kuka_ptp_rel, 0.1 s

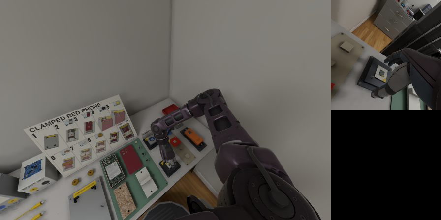R joints 81 40 -122 98 110 -74 -129, 331 -177 51, 0 0 -100, -100 2 0, 69, tips 13 -1 105, 20 80 105, 5 81 105, -8 34 55, -18 33 50. Torso joints 753. Base. Head -28 44. Camera 123 -41 657, 63 -34 -70, -47 -88 0

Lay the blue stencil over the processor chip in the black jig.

PTP_REL {A1 -0.53, A2 0.77, A3 0.95, A4 -2.38, A5 1.73, A6 0.06, A7 0.32}
GRIP(65.0)
SET_thumb({thumb_x 0.0, thumb_y -2.6, thumb_z 0.2})
SET_middle({middle_x 0.0, middle_y 1.9, middle_z 0.1})
SET_ring({ring_x 0.0, ring_y -1.1, ring_z 0.5})
SET_little({little_x 0.0, little_y 0.0, little_z 2.0})
